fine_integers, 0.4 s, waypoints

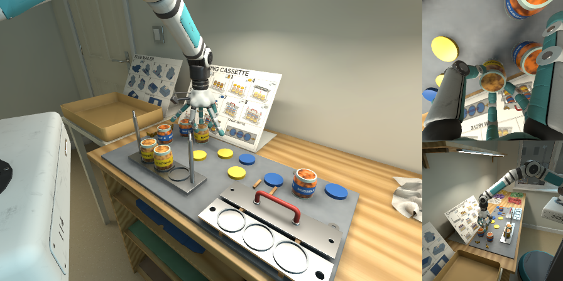R 567 433 898, 0 0 -100, 88 48 0, 48, tips 0 -33 147, 113 -37 129, 19 26 147, -19 26 147, -110 -36 132. Base. Camera 227 -247 1252, 43 76 -48, 87 -49 -1
56654,43301,89789,-16012,-27018,-71,4821,0,-3250,14682,11313,-3655,12889,1880,2589,14659,-1887,2562,14670,-11027,-3567,13162,0,0,0

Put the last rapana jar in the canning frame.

56681,43320,89800,-16014,-27021,-83,3172,0,-2667,14487,10676,-3444,13420,1623,2158,14528,-1622,2189,14526,-10671,-3468,13469,8,-37,0
